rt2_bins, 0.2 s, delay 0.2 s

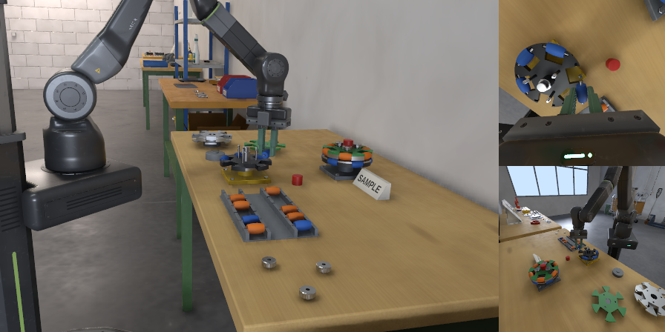R 420 -341 91, -1 0 -100, 25 -97 0, 21. Base. Camera -584 -1010 388, 78 57 -27, 59 -80 3

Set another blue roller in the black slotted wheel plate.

0 131 129 123 127 127 132 219 128 128 128
